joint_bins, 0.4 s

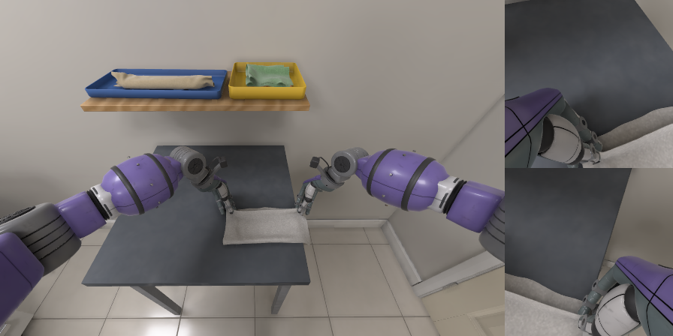R joints 87 42 -82 76 85 -58 43, 518 -154 27, -50 39 -77, 84 1 -54, 0, tips 17 44 123, 22 54 125, 4 49 125, -12 47 122. L joints 79 31 -69 77 70 -66 53, 519 70 27, -49 -40 -77, -84 0 54, 0, tips 16 -43 126, 23 -51 126, 4 -49 126, -13 -47 122. Torso joints 434. Base. Head 0 45. Camera 167 0 560, 71 0 -70, 0 -100 0

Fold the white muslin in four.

132 117 127 109 135 112 119 0 128 128 128 128 128 128 128 128 128 128 128 128 135 116 127 106 137 114 117 0 128 128 128 128 128 128 128 128 128 128 128 128 128 128 128 128 128 128
